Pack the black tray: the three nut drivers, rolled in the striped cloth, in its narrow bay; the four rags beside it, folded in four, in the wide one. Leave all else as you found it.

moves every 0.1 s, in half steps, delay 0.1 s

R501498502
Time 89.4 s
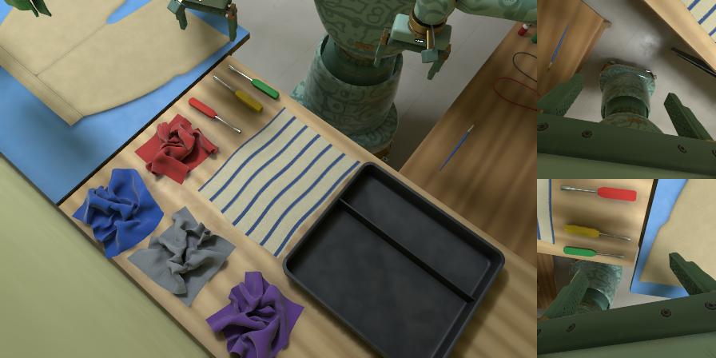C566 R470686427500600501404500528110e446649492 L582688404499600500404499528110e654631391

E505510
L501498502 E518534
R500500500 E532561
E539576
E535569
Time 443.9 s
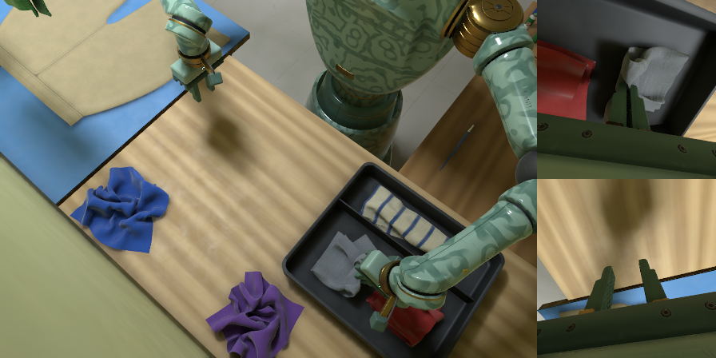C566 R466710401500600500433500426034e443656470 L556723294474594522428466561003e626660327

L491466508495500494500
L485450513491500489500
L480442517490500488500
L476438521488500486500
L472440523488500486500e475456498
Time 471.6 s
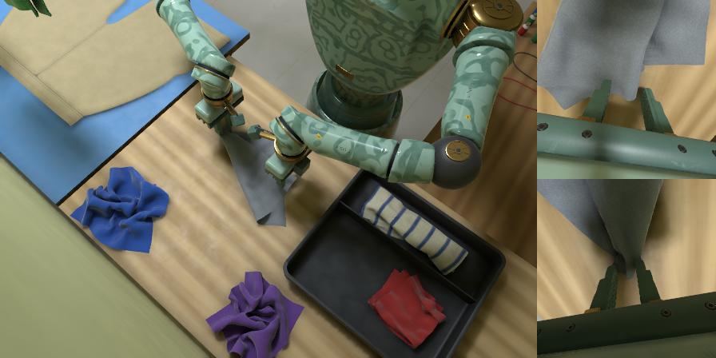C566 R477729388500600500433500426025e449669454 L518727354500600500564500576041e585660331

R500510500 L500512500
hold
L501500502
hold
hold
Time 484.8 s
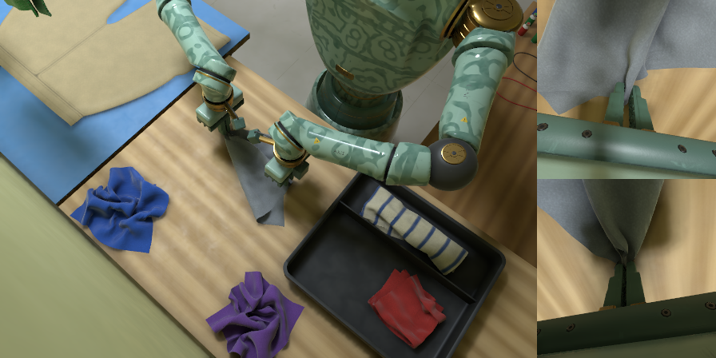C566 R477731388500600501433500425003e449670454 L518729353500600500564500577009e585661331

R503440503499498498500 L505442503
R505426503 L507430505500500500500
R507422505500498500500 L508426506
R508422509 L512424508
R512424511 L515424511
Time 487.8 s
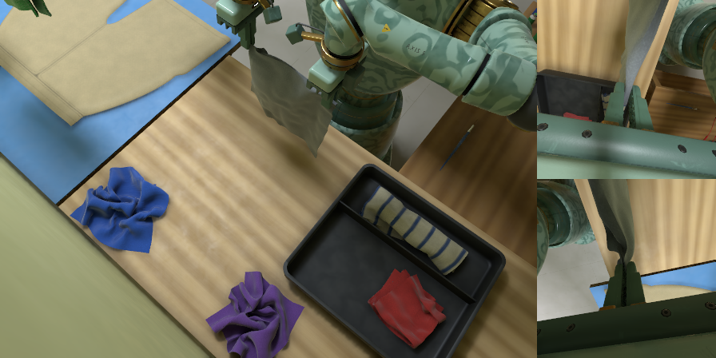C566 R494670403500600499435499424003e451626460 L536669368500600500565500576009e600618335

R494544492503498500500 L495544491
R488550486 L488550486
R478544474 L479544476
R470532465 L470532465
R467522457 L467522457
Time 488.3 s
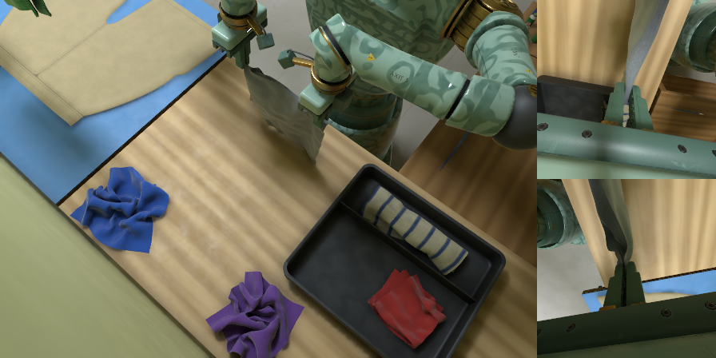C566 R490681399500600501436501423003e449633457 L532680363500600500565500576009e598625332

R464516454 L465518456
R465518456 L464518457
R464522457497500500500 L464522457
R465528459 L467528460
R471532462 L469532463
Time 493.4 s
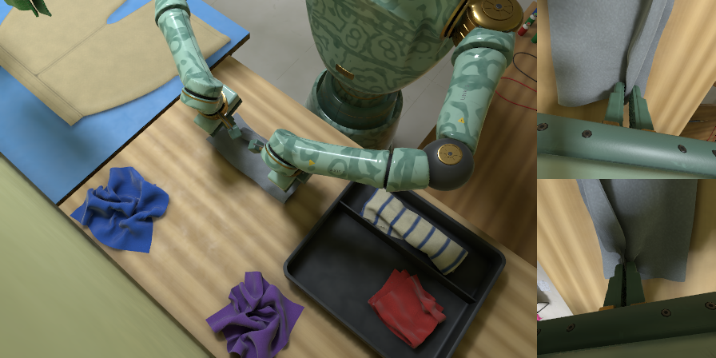C566 R481730392518596522438528427003e452669448 L525729357518596522562472573009e585662331

R500498503498500501500
hold
L501498502
R500500500500500500510 L501498502500500500507
R501500502498500501505 L501500502497500503500
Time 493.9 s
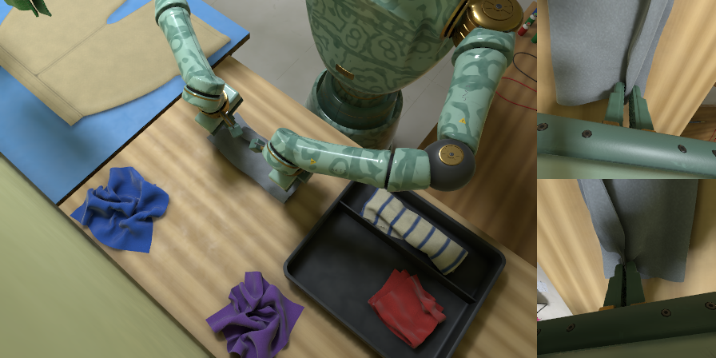C566 R481730392517596522438528426008e451669449 L525729357518596521562472573009e585662331

R504500505495500504505 L503500503494500505510
R505498506491500508504 L505498506492500506507
R506498508489500509517 L505500506489500509506
R506500508488500507500 L505500506488500510500
R505500506486500509503 L506500508488500510503
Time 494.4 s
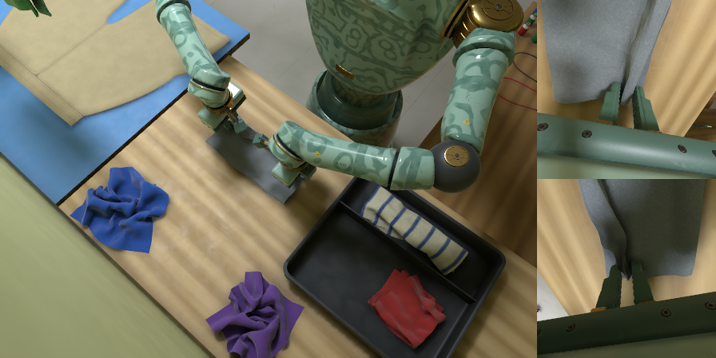C566 R482730393512598516437520425025e450670451 L526729358513598515563480575027e587662330

R505498506491500508500 L505498506491500508500
R504498505494500505500 L501498504494500505500
R503500503 L500500503497500503500
L501500502
hold
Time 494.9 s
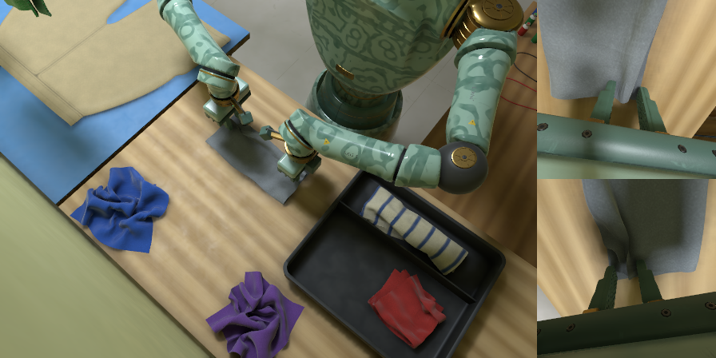C566 R483730394507599508436511424028e449670455 L526729359507599508564490576030e589661329

hold
R502496499498500501500 L501496502
R503484500497500503500 L501486502497500503500
R501470502495500504503 L501474502494498505505
R497458503492500506500 L500460500494492505500
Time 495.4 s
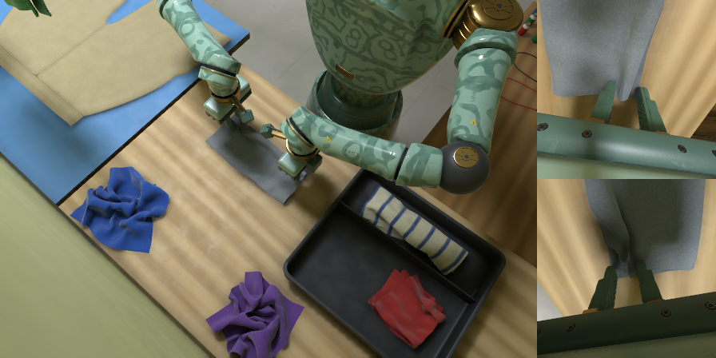C566 R484728394506600507436509424028e449669455 L527727359505600506564492576030e590660329

R491448505491502508500 L497452500492486506500
R482452510494502505500 L494456500494482505500
R475462513495500504500 L492466499494482502503
R475474511 L492478499496486501500
R482484507498500501500 L493486501497490503500
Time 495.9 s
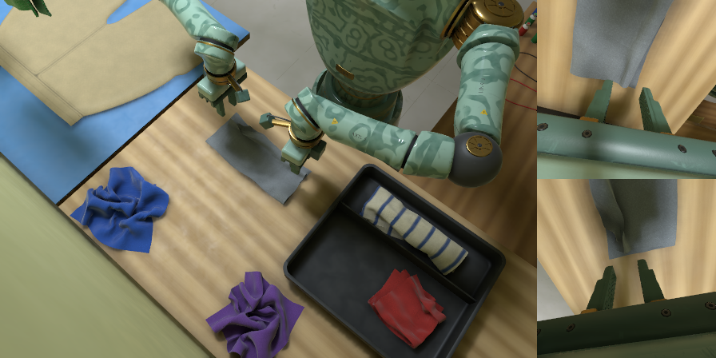C566 R479716396501600500435500424031e446662459 L525717359501600500553499585038e590652329

R493492504 L497492500
hold
hold
hold
R493498501498500501500 L495500504500492500500
R484494503497500503503 L491500508500482500503
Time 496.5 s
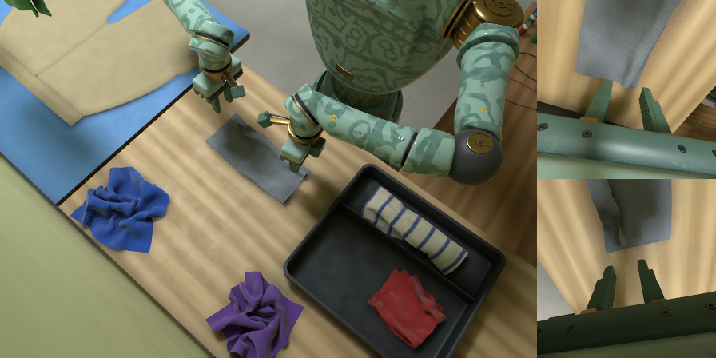C566 R477715397500600500435500424031e445661462 L524715359500600500549500587038e589650329

R476492502497500503500 L488498510500474500500
R472492500497498503500 L485498513500470500500
R470492499497498505500 L482500513500468500500
R470492499497500505500 L482500513500466500504
R469492497495500504500 L482498513500466500500
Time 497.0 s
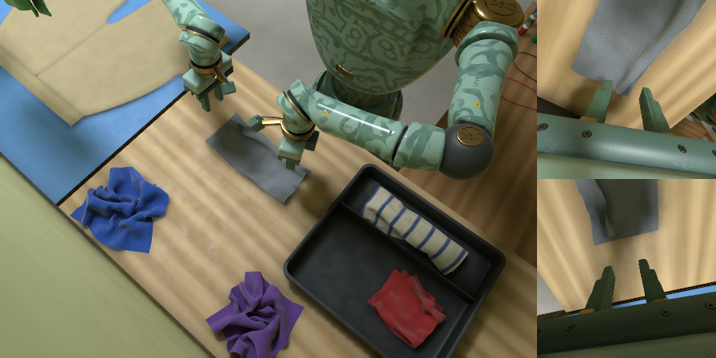C566 R471713397497600497436496423034e444660465 L520716361500600500527500596039e585648331

R471492496495500504500 L483498514500468500500
R471494496497500503500 L483500514500468500500
R471494493497500503503 L482500513498466501500
R472494492495500504500 L482498513498466501500
R472496492495500504500 L483498514500468500503
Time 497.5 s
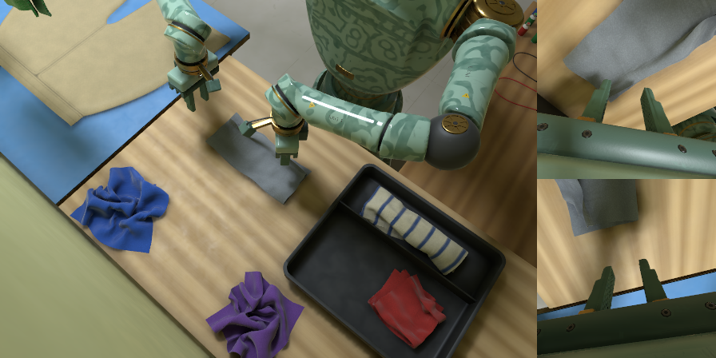C566 R461711395494600493436491423037e444660468 L515716365500600500491500600042e578645334

R472496492495500504500 L483500514500468500500
R471496490494500505500 L482502513500466500504
R471496488494500505500 L483504514500468500500
R473496486494500505500 L483504514498468501500
R472496485494500505500 L482504513498466501500
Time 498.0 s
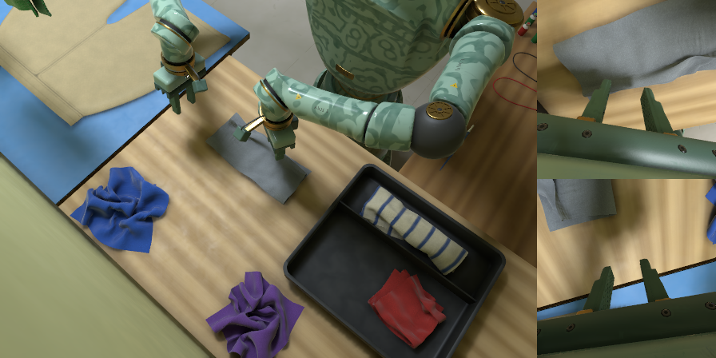C566 R453711392490599488437485424037e444661469 L510716369501600500460500592046e572642338

R472496485495500504503 L483506514500468500500
R472496485495500504500 L483508514500468500500
R472496482494500505500 L483510514501468502500
R475496482494500505500 L485508513500468503503
R476496484495500504500 L486508512498472501500
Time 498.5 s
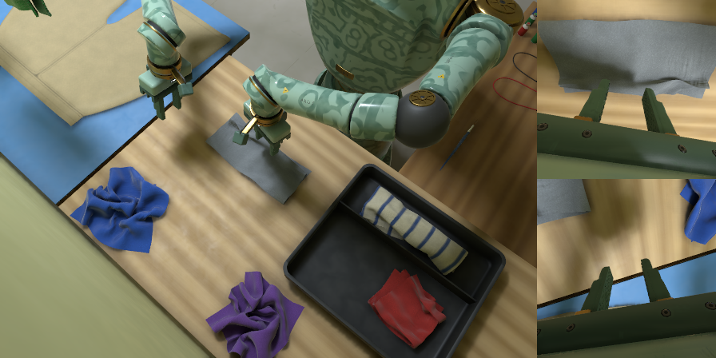C566 R445710388486598484438479425040e444662468 L505719372500600500434500575047e566642342

R483498489497500503500 L489504509500480500500
R488500492497500503500 L492502506500486500500
hold
R500498500
hold
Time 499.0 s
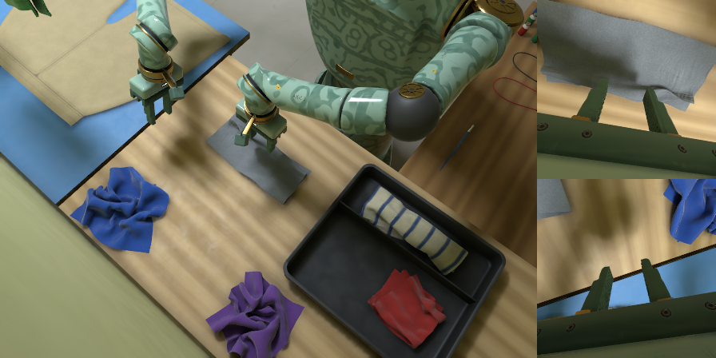C566 R441710385484597481438476425040e444663467 L502720374500600500423500564049e564641344

L500500500
hold
L501504502
L504510502
L504516502
L501520502
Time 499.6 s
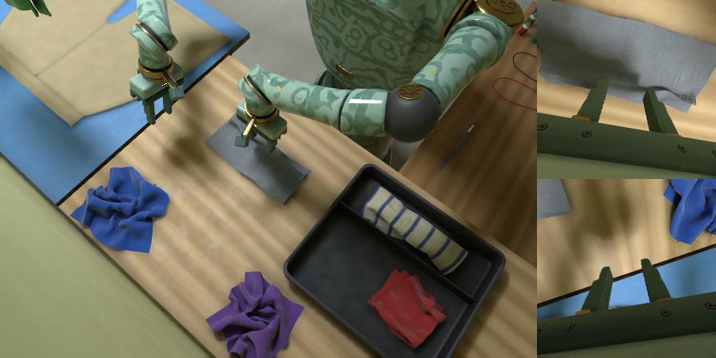C566 R441710385484597481438476425040e444663467 L503722374500600500423500564049e564643344

L503522503
L504522502
L504520502
L501520502
L501514502
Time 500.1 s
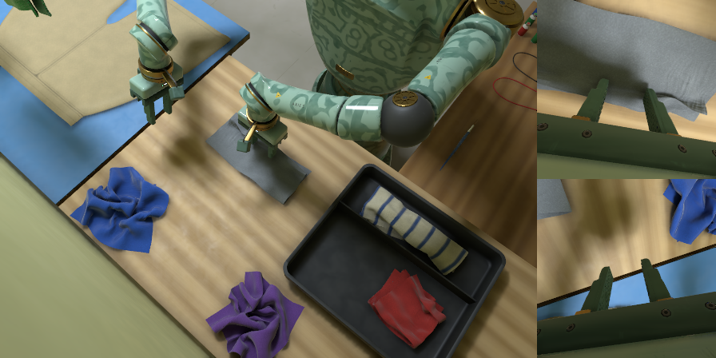C566 R441710385484597481438476425040e444663467 L503728375500600500424500564049e563646344

L503510500500500500497
hold
hold
hold
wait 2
L501500502498500501503
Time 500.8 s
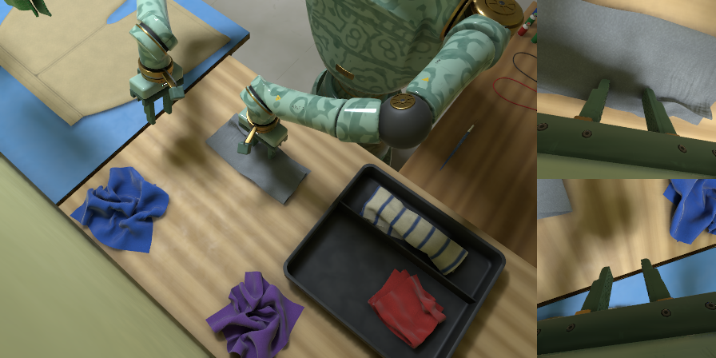C566 R441710385484597481438476425040e444663467 L503730375500600500423500564046e563648344

L501504502
L500506500500500500497
L500506500
L501508502500500500496
L503508503
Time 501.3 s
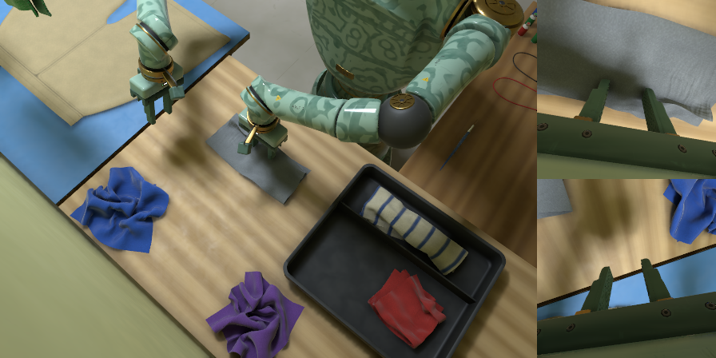C566 R441710385484597481438476425040e444663467 L503731375500600500424500564042e563648344

L503508503501500502495
L504506505
L504506505502500499496
L504508505
L504506505500500500496
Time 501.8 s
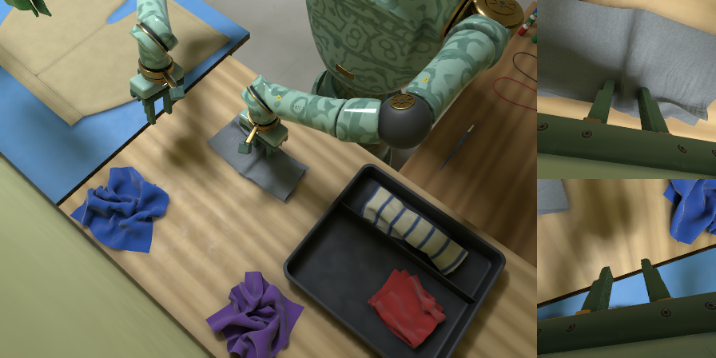C566 R441710385484597481438476425040e444663467 L504731375500600500424500565034e563648344

L504506505
L504508505501500502496
L505506506
L504506505500500500495
L504508505
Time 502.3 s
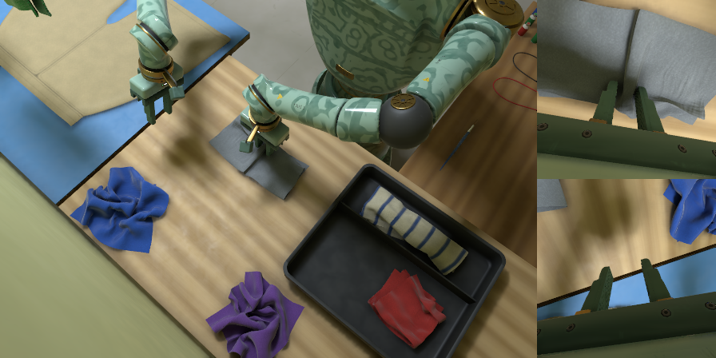C566 R441710385484597481438476425040e444663467 L504730376500600499424500565021e563648344

L504506505501500502496
L504506505
L504508505502500499496
hold
L504506505500500500496
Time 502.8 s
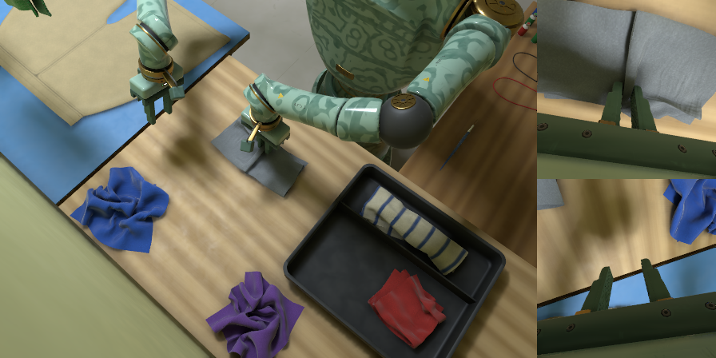C566 R441710385484597481438476425040e444663467 L505731376500600500424500565014e563648344

L505506506
L504506505501500502497
hold
L504508505
hold
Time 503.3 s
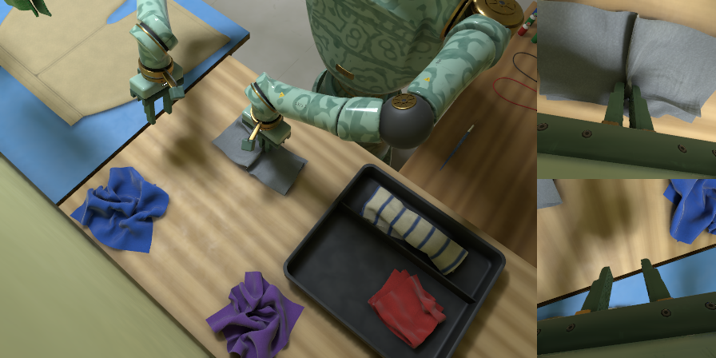C566 R441710385484597481438476425040e444663467 L505730377499600500424499564009e563647344

L504506505
hold
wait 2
L504494502500500497500
L503478500
L499458498
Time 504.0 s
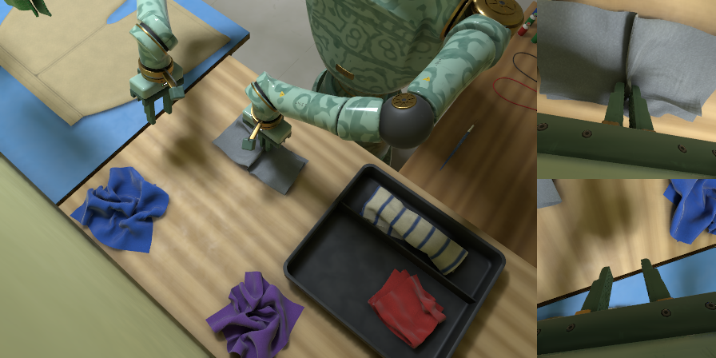C566 R441710385484597481438476425040e444663467 L505729377501600500424500564005e563646344

L500446497500498500495
L500444494
L499444493
L501444492
L501444489
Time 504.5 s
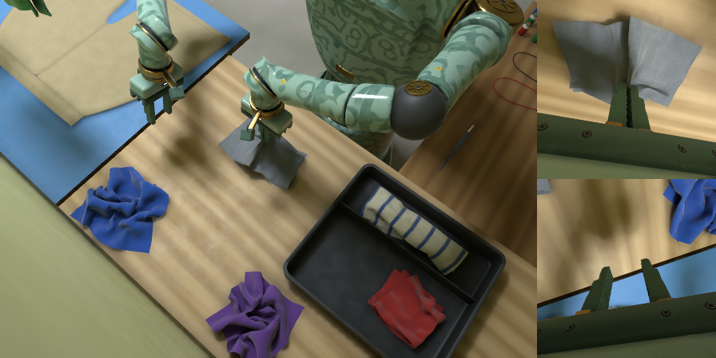C566 R441710385484597481438476425040e444663467 L505715376500600500423500564003e566636344

L503444485
L506448482
L505450478
L505450475
L508454469
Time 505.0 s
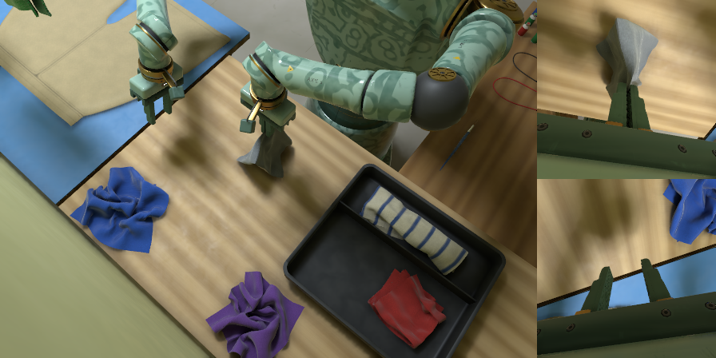C566 R441710385484597481438476425040e444663467 L506701371500600500423500564003e570630343

L514460464
L515468462
L516474463
L512482471
L507490481
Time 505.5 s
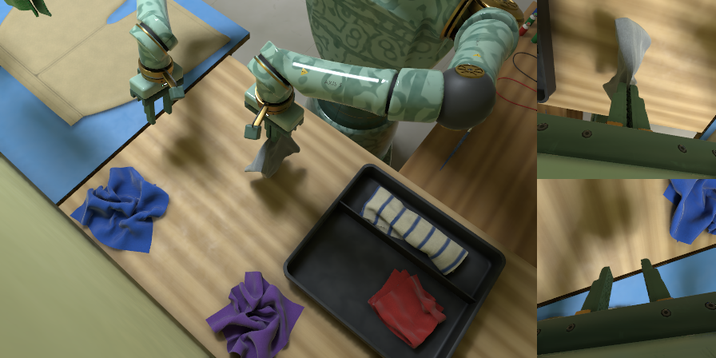C566 R441710385484597481438476425040e444663467 L509691361500600500423500564003e577625340

L504496492500500500500
L502498499
hold
hold
hold
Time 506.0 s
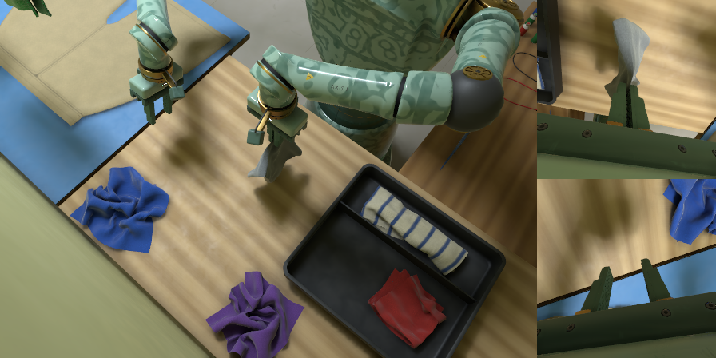C566 R441710385484597481438476425040e444663467 L510690359501600500423500564003e579625339

hold
hold
hold
hold
hold
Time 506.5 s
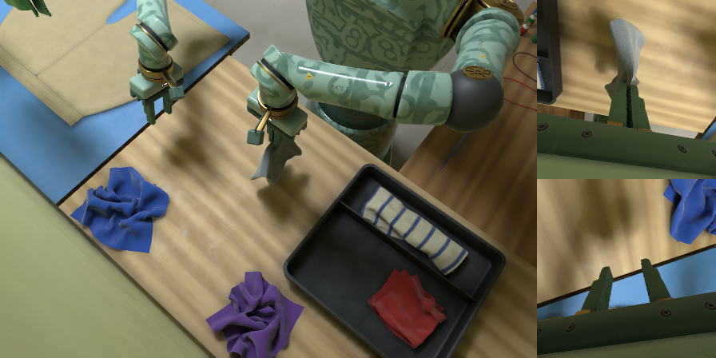C566 R441710385484597481438476425040e444663467 L510690359501600500423500564003e579625339

hold
hold
hold
hold
hold
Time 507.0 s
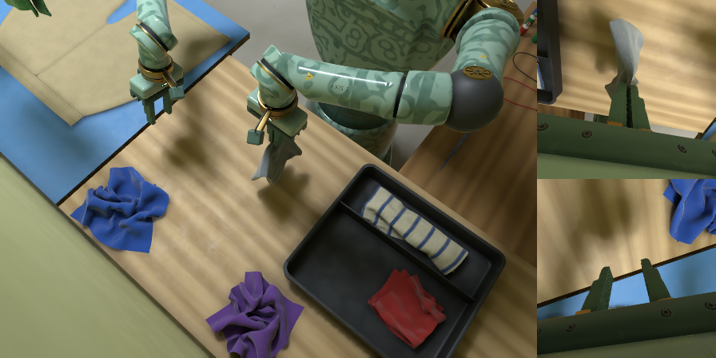C566 R441710385484597481438476425040e444663467 L510690359501600500423500564003e579625339

hold
hold
hold
hold
hold
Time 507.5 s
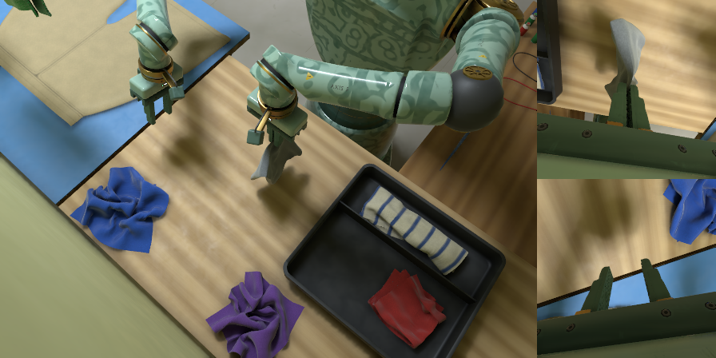C566 R441710385484597481438476425040e444663467 L510690359501600500423500564003e579625339

hold
hold
hold
hold
hold
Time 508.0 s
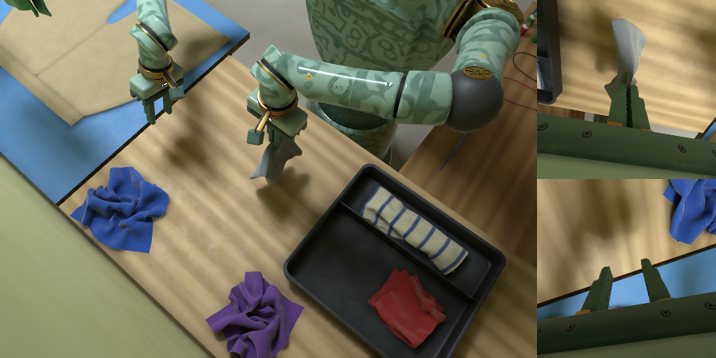C566 R441710385484597481438476425040e444663467 L510690359501600500423500564003e579625339

hold
hold
L503498487500498500500
L504498471500496500500
L507500455500494500500
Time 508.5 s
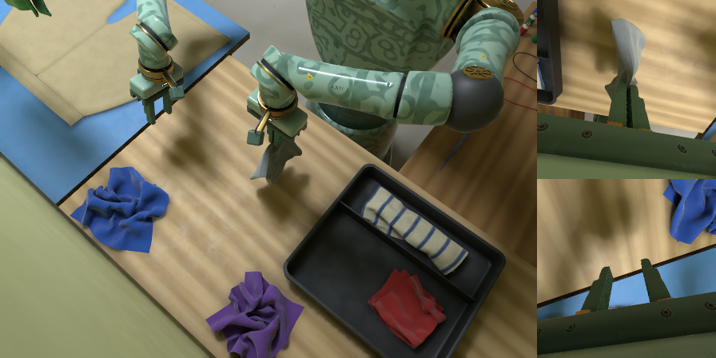C566 R441710385484597481438476425040e444663467 L510690357501600500423500563003e580625339

L507502447500492500500
L509504443498490501500
L512504443498490501500
L515504443500492500500
L519504445500492500500
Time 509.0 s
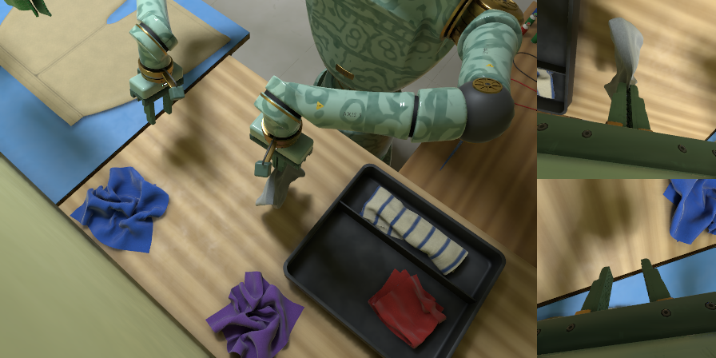C566 R441710385484597481438476425040e444663467 L512691343500600500418500557003e584628336

L522506445498490501500
L524508448500490503500
L527512451501490504500
L527518451501490504500
L527522454501490504500
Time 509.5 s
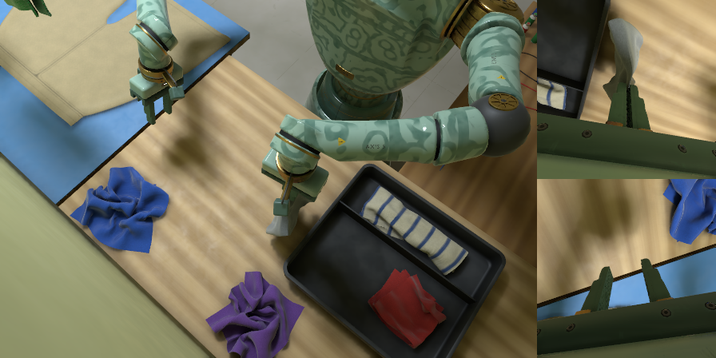C566 R441710385484597481438476425040e444663467 L518693328498600501414498550003e591632332

L529524460502490506500
L532526463504492507500
L534530469506494510500
L533536477507496515500
L533540483508498519500
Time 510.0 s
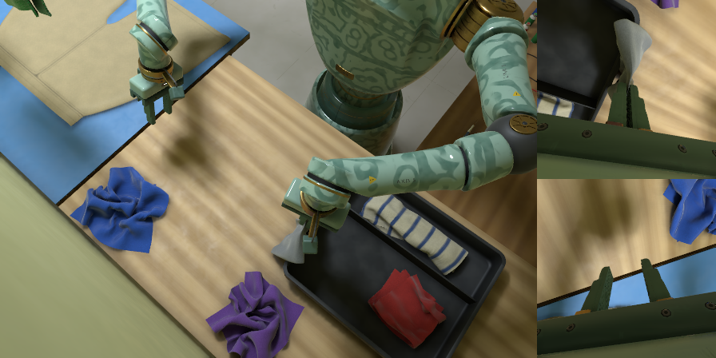C566 R441710385484597481438476425040e444663467 L527702316490599505410489543003e605640327

L532540486510500521500
L534538487510500521500
L538534486510500521500
L543526482510500518500
L546520480509500516500
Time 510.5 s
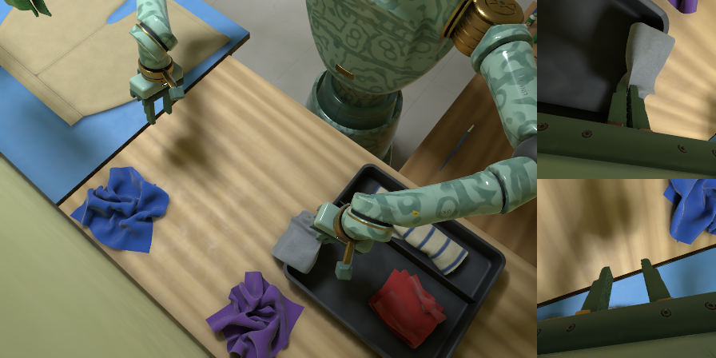C566 R441710385484597481438476425040e444663467 L536712312473595512414470541003e619649326

L546518480507500515500
L544514481507500515500
L543510482506500513500
L532504486505500509500
L522502492502500506500
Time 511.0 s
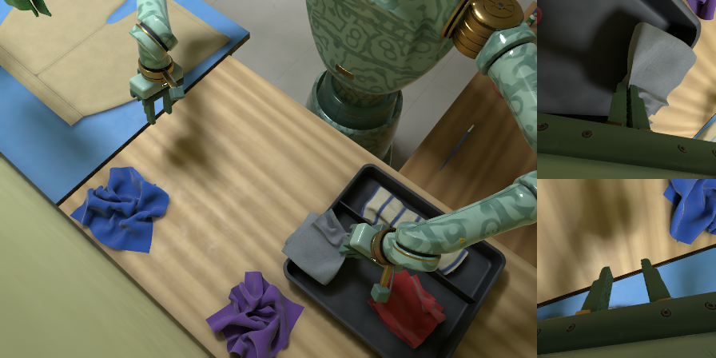C566 R441710385484597481438476425040e444663467 L548716306460590519419456538003e634656328

hold
L503498500
hold
hold
L504502499
L512504498
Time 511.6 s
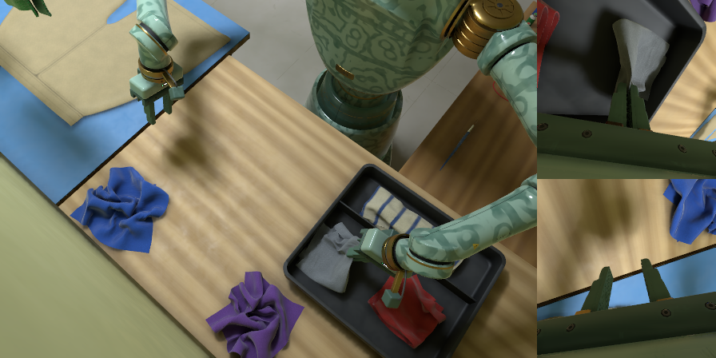C566 R441710385484597481438476425040e444663467 L551717304458588520420453538003e637656329

L519508495503498500500
L522512492
L522514492
L524514491
L522514492
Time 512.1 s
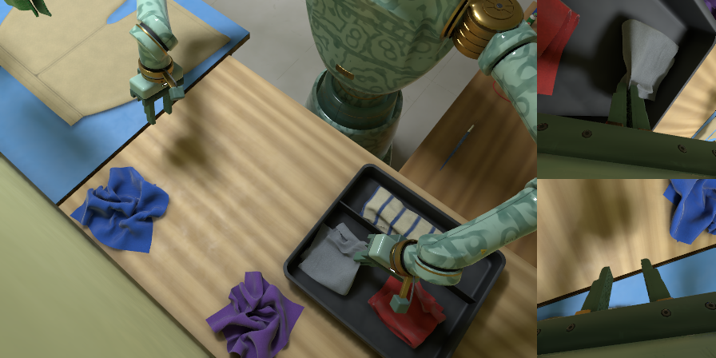C566 R441710385484597481438476425040e444663467 L556720302457588520420453537003e640658330

L520516493500502500500
L522518492
L521516490500502500500
L519514492499504498500
L518514493496506495500
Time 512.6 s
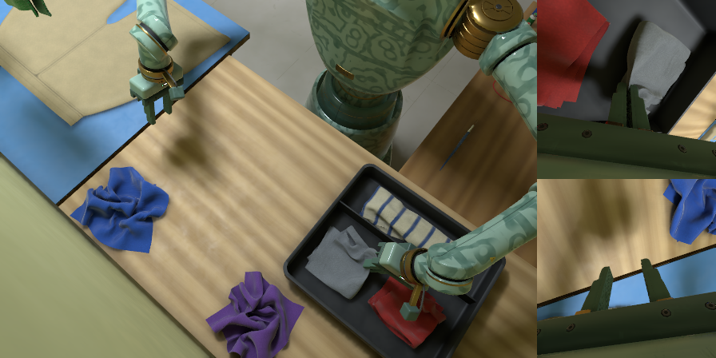C566 R441710385484597481438476425040e444663467 L561724300458588521420453538003e641659331

L515510496498506494500
L510506497
hold
hold
hold
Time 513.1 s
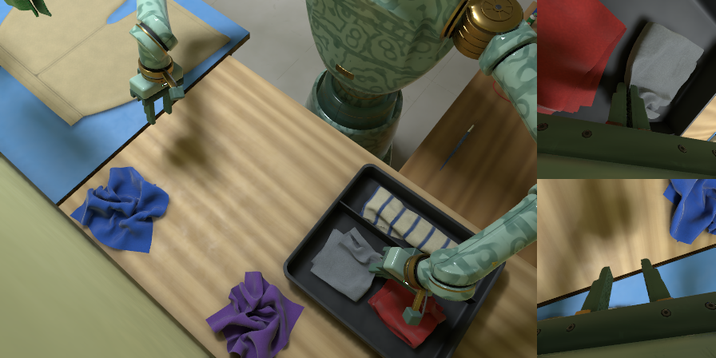C566 R441710385484597481438476425040e444663467 L565727298461590521420456541003e641660331

L500500500498500501510
L502500499498500501513
hold
L501498502499502498504
hold
L500498500
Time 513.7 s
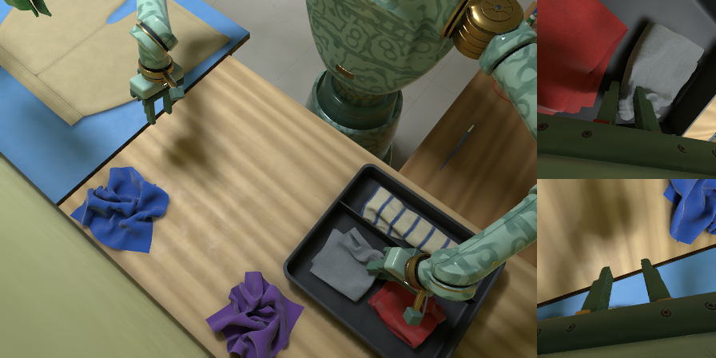C566 R441710385484597481438476425040e444663467 L565727298461590521421456542020e641660331

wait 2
L501498502
hold
L503496500
L507486496497500497500
L513472494495504494503e502480499
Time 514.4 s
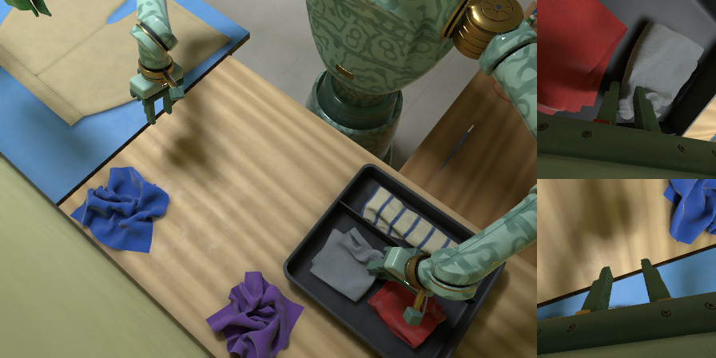C566 R441710385484597481438476425040e444663467 L565727298462590520421457543020e641660331

L513458494494508490500
L512448495491510486504
L503446497489516483500
L496450498486520480503
L492456499486520480500
